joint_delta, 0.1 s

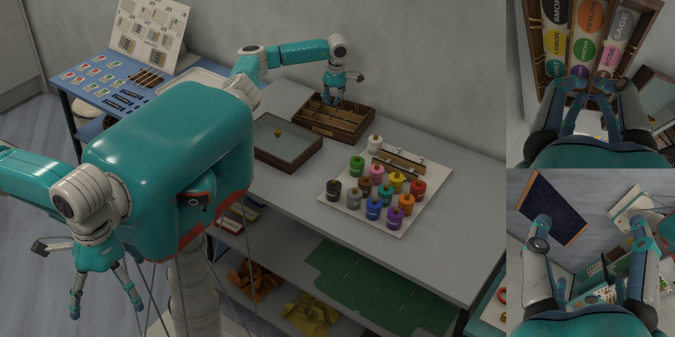R joints 9 147 3 85 -33 103 92, 309 -459 1306, 0 0 -100, 0 100 0, 126, tips 0 -73 123, 72 0 123, 0 72 123, -72 0 123. L joints -51 59 57 86 -105 97 -67, 39 749 910, -3 -2 -100, 91 -42 -2, 20, tips 0 16 123, 16 0 123, 0 -17 123, -17 0 123. Torso joints 452. Base. Camera 916 -810 2109, -48 59 -65, 80 60 -3

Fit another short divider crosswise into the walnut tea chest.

Ri500500500r500500500 L548522471523493514654501t500500500i500500500m500500500r500500500 B500500500
